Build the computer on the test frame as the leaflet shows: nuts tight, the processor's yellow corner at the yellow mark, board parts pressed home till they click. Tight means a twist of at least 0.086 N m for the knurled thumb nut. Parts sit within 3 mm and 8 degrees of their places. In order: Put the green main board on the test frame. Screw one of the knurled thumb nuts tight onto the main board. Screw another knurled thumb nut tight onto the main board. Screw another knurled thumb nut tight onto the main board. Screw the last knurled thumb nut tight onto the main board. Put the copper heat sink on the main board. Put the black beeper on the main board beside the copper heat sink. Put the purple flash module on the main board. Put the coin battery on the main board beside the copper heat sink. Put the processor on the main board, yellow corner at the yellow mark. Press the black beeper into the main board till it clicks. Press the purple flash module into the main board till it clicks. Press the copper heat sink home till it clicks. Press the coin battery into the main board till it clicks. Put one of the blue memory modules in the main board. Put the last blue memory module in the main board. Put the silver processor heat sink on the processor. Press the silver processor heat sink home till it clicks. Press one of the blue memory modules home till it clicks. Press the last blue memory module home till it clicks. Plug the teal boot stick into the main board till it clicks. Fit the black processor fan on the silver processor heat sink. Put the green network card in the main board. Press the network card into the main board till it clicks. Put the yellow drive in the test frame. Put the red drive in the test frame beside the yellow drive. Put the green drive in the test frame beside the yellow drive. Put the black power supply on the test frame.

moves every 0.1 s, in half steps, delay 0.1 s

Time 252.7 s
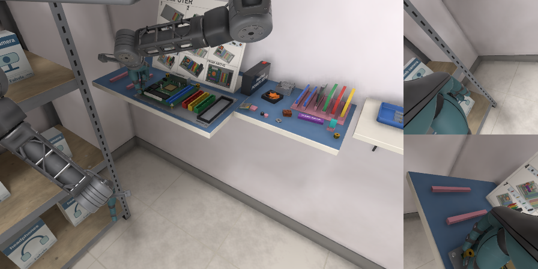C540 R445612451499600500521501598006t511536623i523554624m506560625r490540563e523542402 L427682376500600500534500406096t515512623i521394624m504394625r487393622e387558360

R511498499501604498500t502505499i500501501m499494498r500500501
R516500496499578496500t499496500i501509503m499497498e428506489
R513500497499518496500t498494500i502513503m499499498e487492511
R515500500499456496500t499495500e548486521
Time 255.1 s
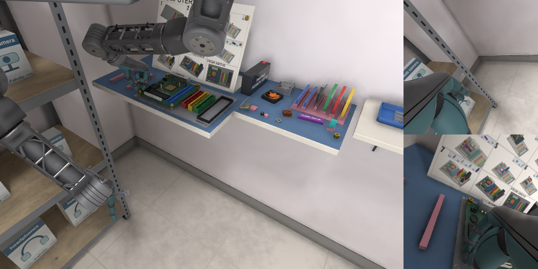C540 R445611452499600501580500560000t516541622i522549621m506561626r490542557e506544400 L426682376499600500534500406096t515512623i521394624m504394625r487393622e387558360

R512508493499486498500t501498500i500501500m504502500
R512506493499466498500t501497500i500503500m504504500
R511504497499442498500t500495500i500505500m503505499
R509504498499412498500e587482523
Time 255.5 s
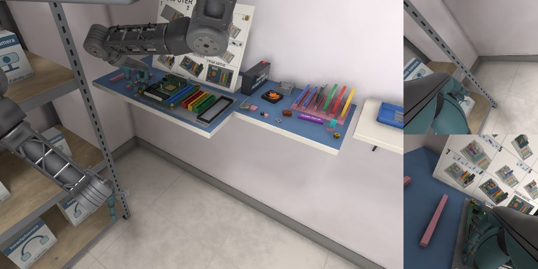C540 R445611452499600501569500572005t517537623i522550621m511565626r490542558e513543401 L426682376499600500534500406096t515512623i521394624m504394625r487393622e387558360

R508504500501392498500m501502500e605466532
R506504500501382498500i500503501e609454535
R505506497500382500500t498496501i501508505m496496500r500499508
R503506497498394499500m494492500e577444531
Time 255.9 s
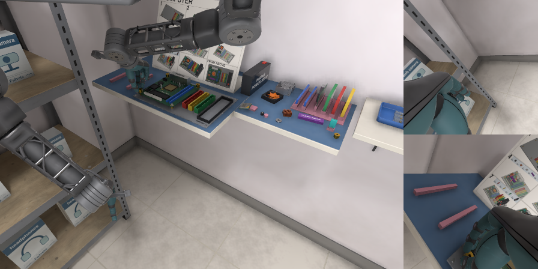C540 R445612452500600500502500600012t517534623i522553621m512567626r490541558e533536407 L427682376500600500534500406096t515512623i521394624m504394625r487393622e386559360

R503504497500418500500t498497501i501507503m495492499
R498500499499478502500i501505501m498493500r500500502
R500500500499540502500t500509498i500496499m500496498r500500499e479524486
R499500498500586500500t502520494i499489497m500493496r500500497
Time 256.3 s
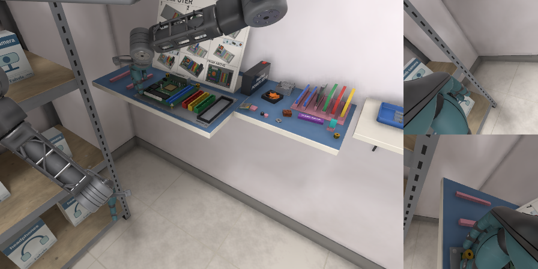C540 R446612452500600500467500594015t515530624i524562625m506558626r490540566e537533408 L427682376500600500534500406096t515512623i521394624m504394625r487393622e387558360

R502498501500608500500t500503501i500495500m500499500r500500501e419554468
R502498501500618500500t501504499i499500500m500496499r500500501
R502498501501618498500t502507498i499499499m499494498r499500500e392538470
R507500496499604498500t500504498i500500499m499497498r500500498
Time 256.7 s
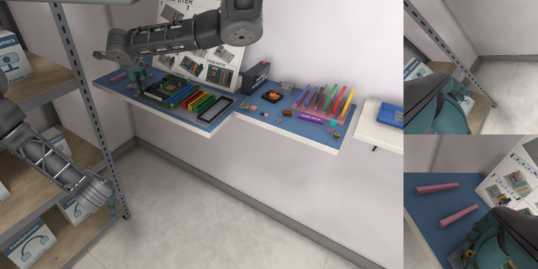C540 R445612452498600500541501591010t515534624i523557625m508560626r490540566e518543402 L426682376499600500534500406096t515512623i521394624m504394625r487393622e387558360

R510502492499578496500t499499500i501502500m499498498
R505500495501518498500t498497500i501504501m500501499
R502498499501456498500i500502500e546490514
R503498503500410500500
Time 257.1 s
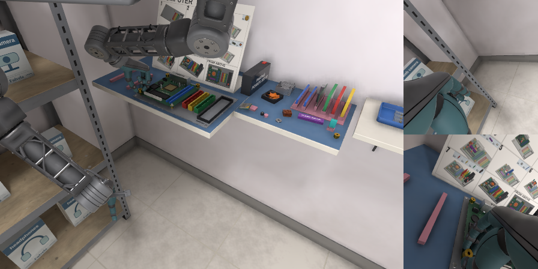C540 R446612452500600500570500571012t515533624i524560625m507560625r490540564e513544400 L426682376499600500534500406096t515512623i521394624m504394625r487393622e387558360

R499498504500390500500t500501500e603466531
R498502501500382500500t500501500i500501500m500502500
R498504499500382500500t500498501i500498501m500496500r500500502e592446535
R498504499499396502500
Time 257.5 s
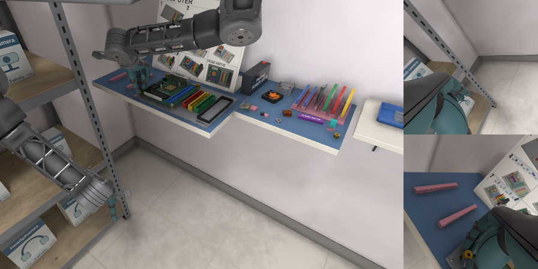C540 R446612452501600500501500600014t515532624i524560624m506561625r490540564e533536407 L427682376500600500534500406096t515512623i521394624m504394625r487393622e387558360

R498500499499422502500i500497501r500500502
R496498499499482502500t501505499i499499499m500499499e513488507
R498500499499542502500t502514496i499496498m499496498r500500498
R498500499499588502500t503523492i498491496m499492496r500500497e446548471
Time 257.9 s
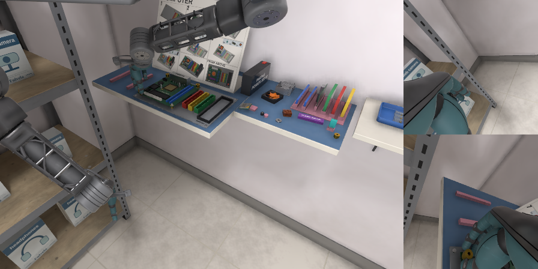C540 R446612452500600500466500594011t515532624i523558625m506558625r490540566e537533408 L427682376500600500534500406096t515512623i521394624m504394625r487393622e387558360

R500500500500610500500t503527489i498489495m499488494
R501498502500618500500t504524490r500500497e401550468
R504498501501618498500t508524490i498490496m499486493r500500497
R509498498501606498500t512524490i499493498m499485493
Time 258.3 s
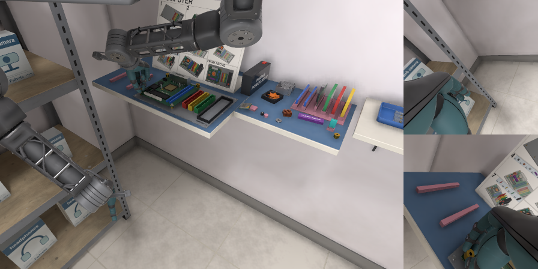C540 R445612452498600500540501592005t509536623i523553623m507561626r490540562e518543401 L426682376499600500534500406096t515512623i521394624m504394625r487393622e387559360

R514500493499586496500i500498500r500500497e418512481
R512502493499550498500t501518492i499498499m498478488
R510506494499520498500t500520492m497480490r500501497
R510508492i499497499m496482492
